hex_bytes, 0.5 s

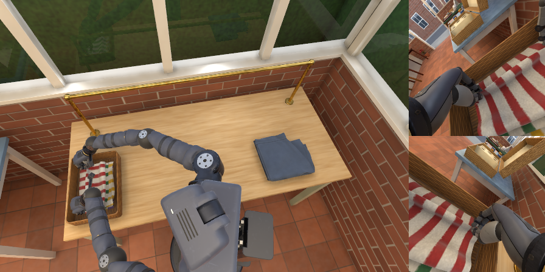R -616 1215 485, -1 100 -6, -98 -2 -21, 0, tips 17 43 122, 22 57 125, 4 52 124, -12 51 121, -27 52 109. L -570 1215 279, -2 100 4, 99 1 17, 0, tips 14 -39 125, 20 -50 126, 4 -51 125, -13 -47 122, -28 -49 110. Base. Camera 1273, 3 87 50, 100 -3 0

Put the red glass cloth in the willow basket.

80A84384A8408077FFFFF8008008008008008008008008008008008008008008007FD7B38497DF80D806FFF800800800800800800800800800800800800800800800800800800
